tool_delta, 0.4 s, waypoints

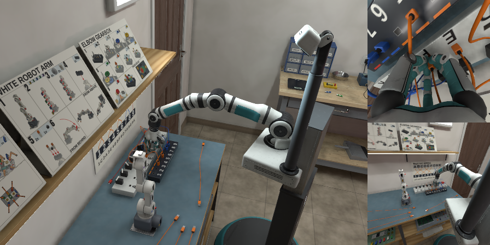R -143 1223 1629, -9 100 3, -96 -9 27, 14, tips 0 -12 145, 10 -3 144, 13 10 146, -13 11 146, -11 -3 144. Base. Camera 1289, 3 53 85, 100 -5 0

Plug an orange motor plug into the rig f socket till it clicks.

R500495501500500500511t500489503i510497503m500507501r501507501l489497503
